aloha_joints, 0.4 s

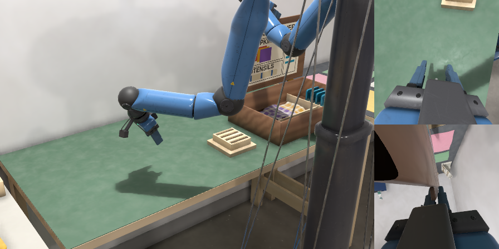R joints 0 30 96 -64 -106 -120, 579 -408 1251, 2 -86 -51, 100 1 3, 11. L joints 43 4 91 31 -105 -128, 401 364 945, 20 -50 -84, -98 -5 -20, 50. Torso joints 843. Base. Camera -872 1122 1678, 74 -53 -42, -58 -81 -1
[0.756, 0.062, 1.582, 0.543, -1.829, -2.233, 0.53, -0.002, 0.521, 1.667, -1.113, -1.848, -2.096, 0.12, 0.843, 0.000, 0.000, 0.000]

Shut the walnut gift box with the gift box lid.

[0.756, 0.063, 1.580, 0.543, -1.829, -2.234, 0.53, -0.001, 0.328, 1.955, -1.101, -1.823, -2.027, 0.10, 0.843, 0.000, 0.000, 0.000]
